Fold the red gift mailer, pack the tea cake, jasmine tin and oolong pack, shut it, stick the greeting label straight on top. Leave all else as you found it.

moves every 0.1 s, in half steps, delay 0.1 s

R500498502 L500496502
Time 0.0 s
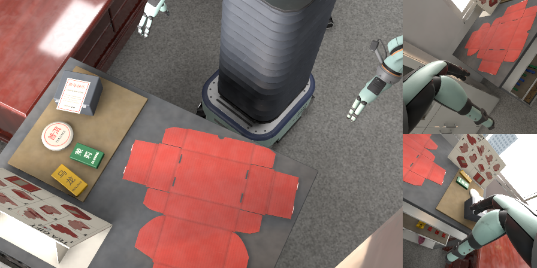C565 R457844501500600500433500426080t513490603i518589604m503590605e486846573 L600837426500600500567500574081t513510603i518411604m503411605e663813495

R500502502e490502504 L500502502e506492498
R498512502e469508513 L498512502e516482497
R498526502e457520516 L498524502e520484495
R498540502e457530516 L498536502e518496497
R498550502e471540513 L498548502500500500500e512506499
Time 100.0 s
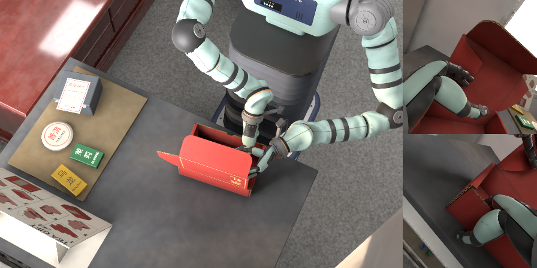C565 R528900422502600503469504405022t513522605i518557605m503557605e482806464 L514867397402517514514500599052t513493604i518429606m503429605e631864433

L530498534
Ri501506501 L550502535500508500500
Rm500501500 L565504525500516498500
L568516501500518496500m499501499
L563528479498520494500
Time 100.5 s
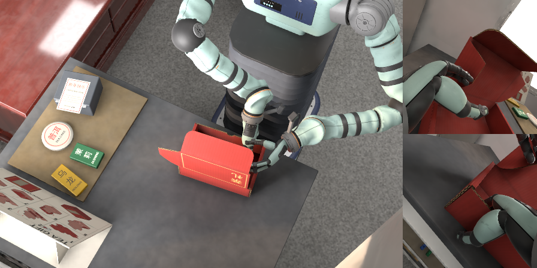C565 R528900422502600503469504405022t513522605i518557606m504557606e482806464 L525867404404518519520500598053t513493604i517428606m504426606e642861437

L550530464498520494500
L534528458498516494500
L517516471498510496500
Ri500505500 L506504490
hold
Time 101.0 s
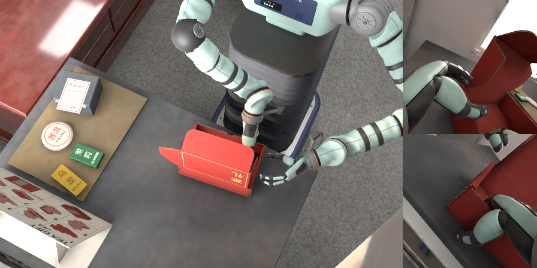C565 R528900422502600503469504405022t513522605i518556606m504557605e482806464 L537875396408522533534500594053t513493604i517428606m503428605e650850433

hold
R500468504t500497500i500508501m500503500 Lt500497500i500501500m500502500
R500430504t500492500i500514500m500510500 Lt500492500i500507500m500508500
R500408504502500500500t500487500i500512500m500513500e491424512 Lt500487500i500511500m500512500
R490410505500500498500t500487500m500512500e485428517 Lt500488500i500511500m500512500
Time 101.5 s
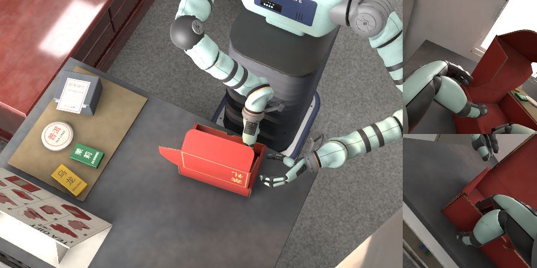C565 R528893422502600504469505405030t513520605i518564606m503560605e481800465 L537875396408523533534500594049t513491604i517430606m503430605e650850433

R452436508495500484500 Lt500499500i500503500m500502500
R411466512491500470500i500501500 L500496508498500496500t501490498i500507498m500503499
R391484515490498461500 L506496534493502480500t500501500i500504500m500502500
R387486514488498459500 L511494561484504463500t500497500m500505500
R389486515488498461500 L498496574482506455500t500497500i500502500m500501500
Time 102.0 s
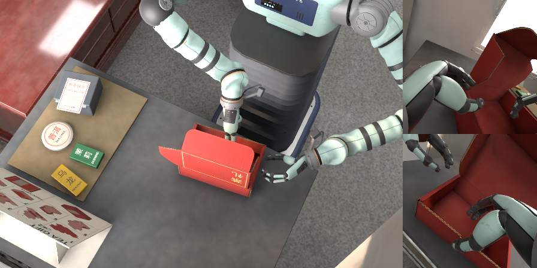C565 R513879424521598499470505405052t513507605i518572606m503572605e457793478 L538875399410529533535500594025t513479604i517442605m503440605e652846432

R391486513488500461500e413520606 L478498573482506453500t502478494i500514496m500507498e463410436
R392488507486500461500e435512597 L459500564480506453500t499500500i500502500m501500500
R392490503486498461500e456510578 L443502555480506451500t501489497i500508498m500505499
R392492497488498459500 L433504551482508449500t499510503i500493502m500498501
R392494491488500459500 L430504549482508451500
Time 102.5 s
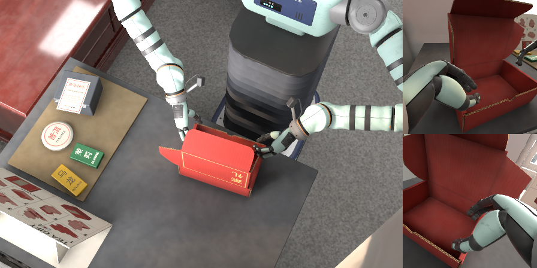C565 R484875425555583488473504404052t513507605i518572606m503572605e435797506 L531877416433569528539501592012t513471603i517449604m504444604e640828417

R397496479486500461500 L428502544480506451500m500498501
R405498467486498461500 L426502540480506451500e339472476
R432506449488498461500 L424504536480506451500e334464494
R469514432488500461500 L424504534480506453500e337466514
R521512441486500461500 L422504532480506453500
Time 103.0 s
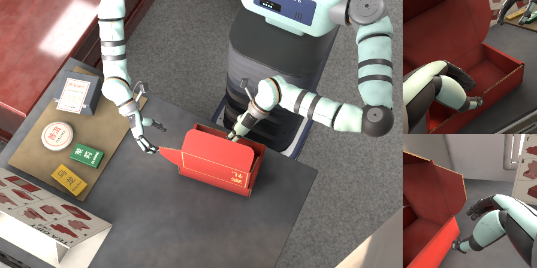C565 R459875417581556482476502403052t513507605i518572606m503572605e435804503 L511880427473595516544498590021t513477605i517444605m503443605e599821408

R560504463488502465500 L429508529482504457500
R551498482493502480500 L457528520489502473500
R524496497 L490552509
L504564500
L506564498
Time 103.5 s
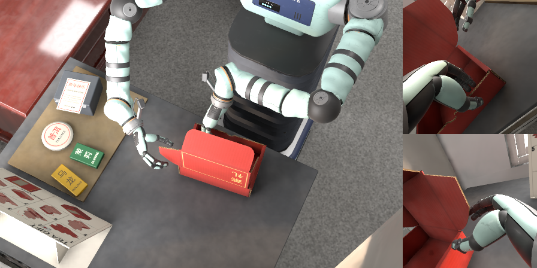C565 R465876408591534478477500403052t513507605i518572605m503572605e439818496 L497887432503600504546495589022t513478605i517444605m503443605e571820417

L504546500
L502528502
L502518502
R504496504 L502516502
R507496516498502498500 L502508500
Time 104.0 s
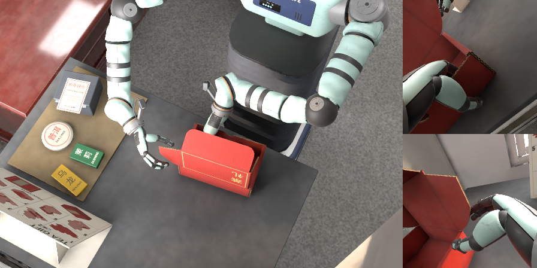C565 R465876407591534478477500403052t513507605i518572605m503572605e439818496 L498900432503600505546495589022t513478605i517444605m503443605e570828419

R507498530498504496500
R508498536498506494500 L504506502
R510496537496508490500 Li501498501
R514498533497508488500 Lm500499501
R517498525496508490500i499497500 Li501497501
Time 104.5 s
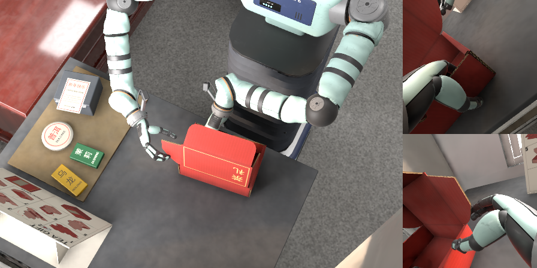C565 R467876414592529473472500404053t513507605i518574605m503572605e435818504 L497900432502600504546496589020t513478605i517445605m503444605e571829419

R511498515i499495500
Li500496501m500498501
Ri500493500 Li500495501
Ri500492500
R506498504 Li501494501m500497501
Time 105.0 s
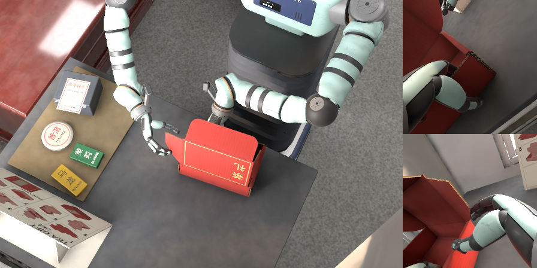C565 R469876418592524469468500405054t513507605i518576605m503572605e433820508 L498900432502600504546496589020t513478605i518446605m504444605e571829419

R517502515500504498500i499492500e498502510
R531504526500510498500i499492500 Li501493501
R541492528498512496500i499492500
R547478522498514494500 Li500493502
R554470509498514494500i500493500 Lm499497502
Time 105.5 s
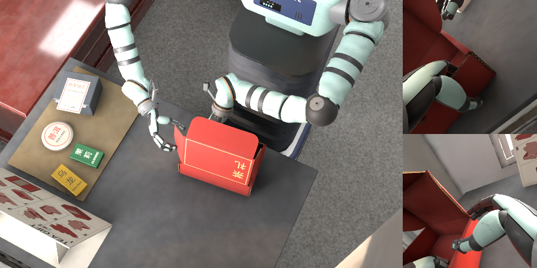C565 R474876422590522463462500407053t513507605i517572605m503572605e431822514 L498900432502600504546496589021t513478605i518445604m504444605e571829419

R560464493496514494500e501536520 Li500492502
R557464473496514496500e508536496
R550470456498514498500i501498500e513524471
R539480450500512498500i501501500
R525490449500510500500i501503500
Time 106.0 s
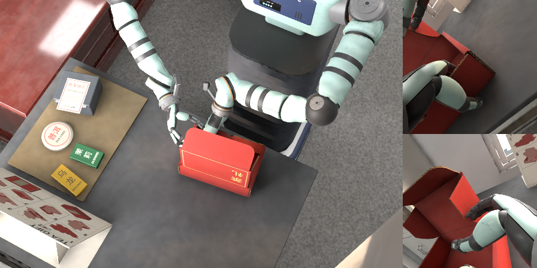C565 R487868418585518450449500414049t513507605i517565605m503572605e432829517 L498900432502600504546496589022t513478605i517444605m503443605e571829419

R512496451i500505500 Li501493501m500498501
R506498458i500505500
R503498474500502500500m500502500
hold
Rm500503500 Lm501498501
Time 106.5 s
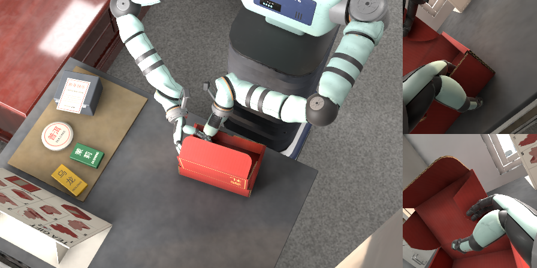C565 R490867406582517446445500416051t513507605i518571605m503571605e436830507 L498900432502600504546496589022t513478605i518443605m503443605e571829419

R502498504m500503501
R503498524
R500498546500498500500 L502502500m500499501
R483498559498490500500m500502500 L502474500
R467502560498484500500m500501500e481508567 L502438500i500495501e501456488
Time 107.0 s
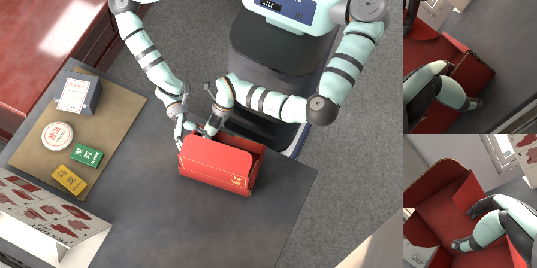C565 R490867411582518446445500416053t513507605i518572605m503573606e434830511 L498900432502600504546496589023t513478605i518442605m504442605e571829419

R450514548502482502500m500499499e486490543 L502410502i500503500m500501500
R443526527504480506500 L510402500500502502500i499505499m500502499
R444530507504480508500 L541420484497514518500i499505499
R448528495504484506500 L576444466492528534500
R455514510504490504500 L592454459492534544500i500502500
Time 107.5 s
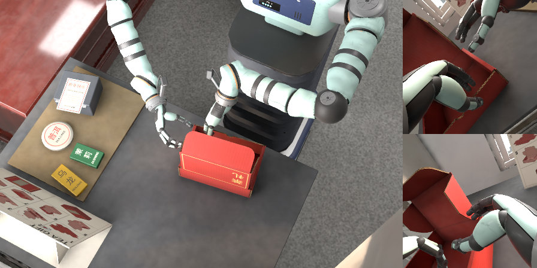C565 R476873421589521460459499409052t513507605i518572605m503572605e431825518 L501880431496600503550499586023t513478605i518442606m504443606e577816413

R463502528 L594456461492534546500
R479496527 L590456464490536544500
R493496514 L588456462490536544500e683490525
L586456458490534546500e672490547
L584458458492534546500e653498562
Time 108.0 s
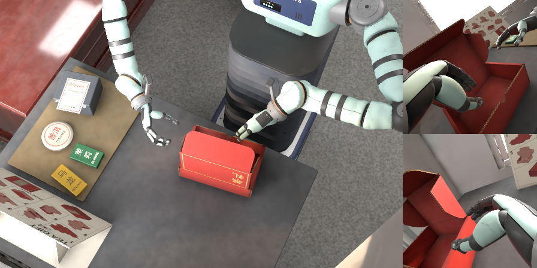C565 R468875425591523464463500407052t513507605i518572605m503572605e430820518 L523868419457590502569531565022t513478605i518444606m504443605e626816410

L576462460492534542500
L566468465492530536500
L562470465492528532500
R500498502 L564470459492528534500
L572468452492526536500
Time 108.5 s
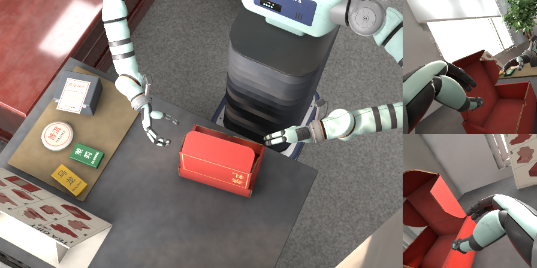C565 R468875425591523464463500407052t513507605i518572605m503572605e430820518 L541857409430570513568561541022t513478605i518444606m504443605e657825427

L575464450495516526500
L564464455
L537476476
L512490495
hold
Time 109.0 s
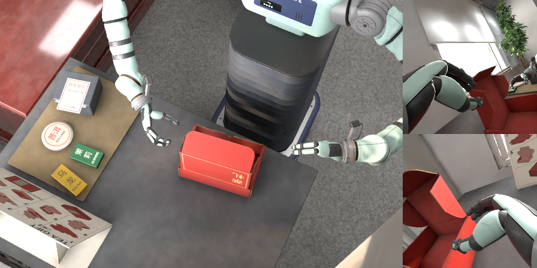C565 R468875424591523464463500407052t513507605i518572605m503572605e430820518 L557848398421558520561573530022t513478605i518444606m504443605e664837438

hold
R461490516508506508500t500497500i500503500m500503500
R420482532517512519500t500492500i500509500m500508500
R406478539521516523500t500486499i500514500m500513500
R408482538521516521500t500485498i500514499m500515500
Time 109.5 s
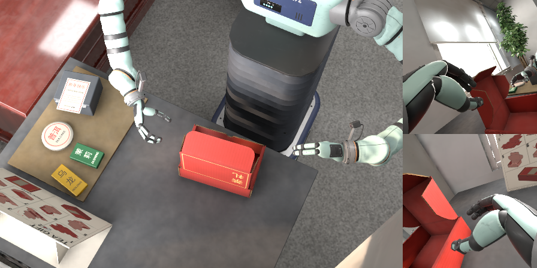C565 R459874428587531462459503409058t512504605i518575605m503575605e428815522 L557849398421558520561573531022t513478605i518444606m504443605e664838438

R412484536521514521500i500509499
R418484532521512521500t500494499
R431486529517512517500
R445488523513510513500
R469490514508504508500
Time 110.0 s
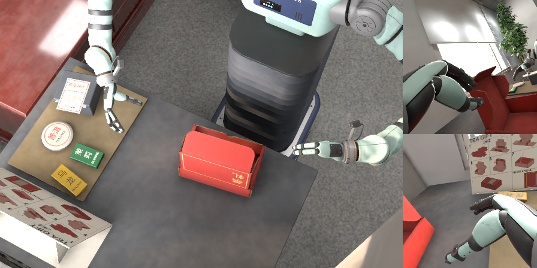C565 R436871436574554459446511417080t512489603i518589604m503590605e428800529 L557848398421558520561573531022t513478605i518444606m504443605e664838438

hold
R500498500
hold
B501500500
B509500500
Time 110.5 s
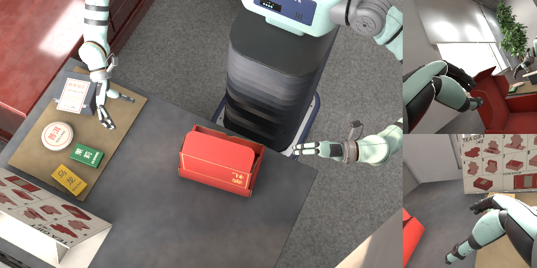C565 R431871438571558460444512418080t512489603i518589604m503590605e428797530 L557848398421558520561573531022t513478605i518444606m504443605e664838438

B523500499
B536499499
R495506490 B541499499
B538500499
B527500500
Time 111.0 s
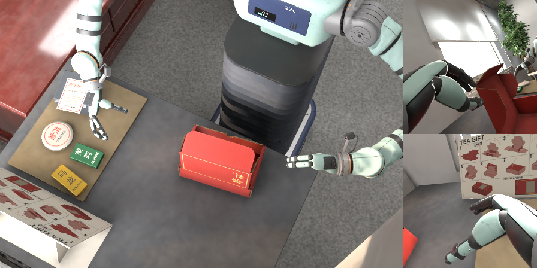C565 R425871426571558459444512418080t512489603i518589604m503590605e422797518 L550849386421558520561573530022t513478605i518444606m504443605e657838426

hold
hold
hold
hold
hold
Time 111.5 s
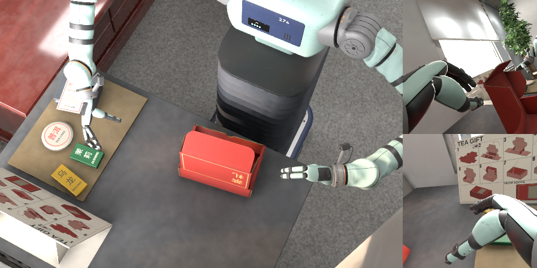C565 R422869422571558459444511418080t512489603i518589604m503590605e419797513 L548848382421558519561573530022t513478605i518444606m504443605e654837421

hold
hold
hold
hold
hold
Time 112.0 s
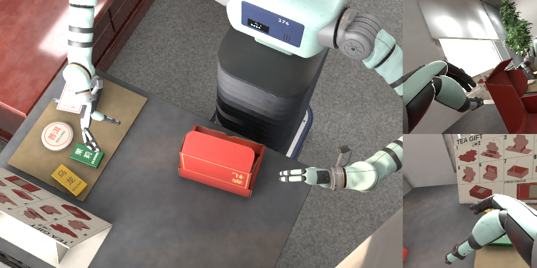C565 R421871420571558460444512418080t512489603i518589604m503590605e419797512 L547849380421558520561573530022t513478605i518444606m504443605e654838420

hold
R490500496500504504500
R473500489501510514500
R449498483503518526500
R427496480506528536500
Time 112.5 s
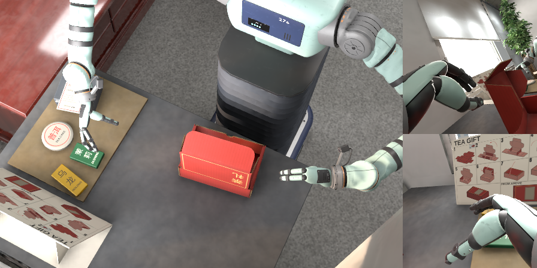C565 R418871419567561457440509420080t512489603i518589604m503590605e419797512 L547849380421558520561573530022t513478605i518444606m504443605e654838420

R407498485514534545500
R394498497524538547500e505496482
R393496513534540546500e503496482
R406498533542540538500e501502486
R422494546547534530500e501504488
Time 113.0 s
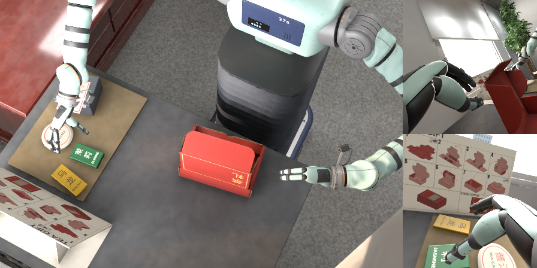C565 R392872417524587457419494442080t512489603i518589604m503590605e419797509 L547848380421558520561573530022t513478605i518444606m504443605e654838420

R441494553549528522500e503500488
R463494554547522514500e503500488
R480492547540514508500e501502486
R490494534528508503500e501502488
R497494520516504501500
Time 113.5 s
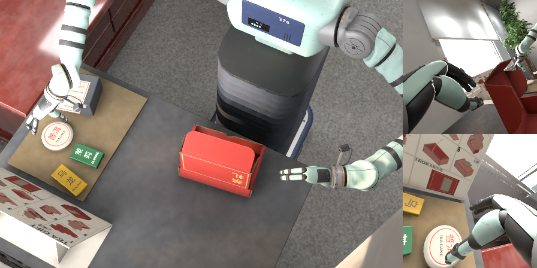C565 R377872431500600493408498460080t512489603i518589604m503590605e419797508 L547849380421558520561573530022t513478605i518444606m504443605e654838420

R500496508506502500500
hold
hold
R500528500
R500560496
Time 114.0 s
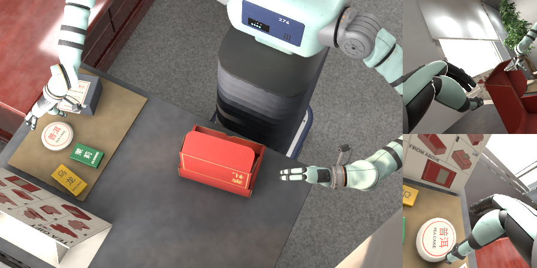C565 R376872433500600500407500462080t512489603i518589604m503590605e419797507 L547848380421558520561573530022t513478605i518444606m504443605e654838420

R502564500
R504552506
R504528508
hold
hold
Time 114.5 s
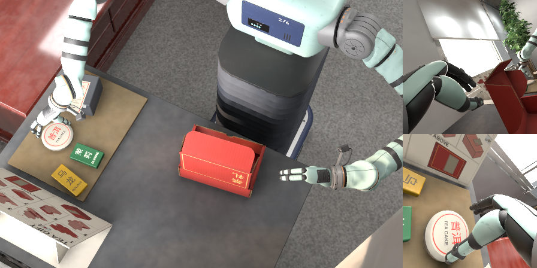C565 R376886433500600500407500462080t512489603i518589604m503590605e419804504 L547848380421558520561573530022t513478605i518444606m504443605e654838420

hold
hold
hold
R500496500
hold
hold
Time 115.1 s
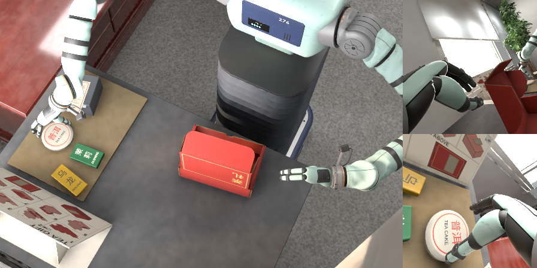C565 R376886433500600500407500462080t512489603i518589604m503590605e419804503 L547848380421558520561573530022t513478605i518444606m504443605e654838420

hold
Rt501491497i501513494m500512498
Rt501487494i502511495
Ri502510495m500511498
Ri502509494
Ri501509494
